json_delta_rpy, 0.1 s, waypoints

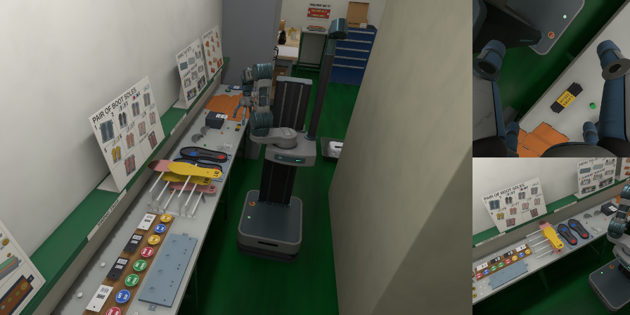R -149 -271 956, 3 9 -100, -11 -99 -9, 160, tips 0 -93 157, 93 0 158, 0 93 157, -93 0 158. Base. Camera 1645 -35 1855, -82 -13 -56, -20 98 5

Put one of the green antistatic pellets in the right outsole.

{"arm": {"position": {"x": 2.0, "y": -9.8, "z": -40.0}, "rotation": {"roll": -0.4, "pitch": -0.1, "yaw": 2.4}, "index": {"index_x": -0.1, "index_y": 0.0, "index_z": 0.1}, "middle": {"middle_x": 0.0, "middle_y": -0.1, "middle_z": 0.1}, "ring": {"ring_x": 0.1, "ring_y": 0.0, "ring_z": 0.1}}, "base": {"forward": -0.4, "left": 0.0, "turn_left": 0.0}}
